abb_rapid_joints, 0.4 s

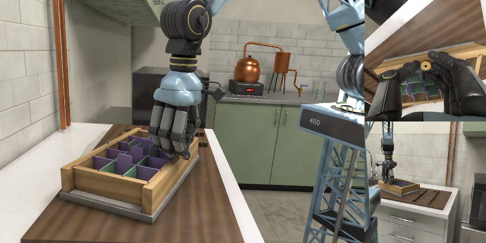R joints 32 27 30 118 158 -40 162, 612 -69 111, -1 -1 -100, 86 52 -1, 25, tips 0 -24 176, 30 14 176, 0 25 180, -30 14 176. Torso joints 561. Camera 865 461 331, -42 -87 -26, -90 42 6
MoveAbsJ [31.6,27.3,30.0,118.4,158.2,-40.1,161.6], vmax, fine, tool0;
g_MoveTo 25.3;
Set_thumb [0.0,-23.8,176.1];
Set_index [30.3,14.3,176.3];
Set_middle [0.0,24.8,179.7];
Set_ring [-30.3,13.9,176.2];
Set_torso [560.7];

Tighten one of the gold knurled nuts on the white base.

MoveAbsJ [38.5,29.0,38.7,118.3,152.3,-42.0,136.7], vmax, fine, tool0;
g_MoveTo 30.8;
Set_thumb [0.0,-27.4,175.5];
Set_index [30.3,20.1,176.9];
Set_middle [0.0,28.7,178.8];
Set_ring [-30.3,19.6,176.7];
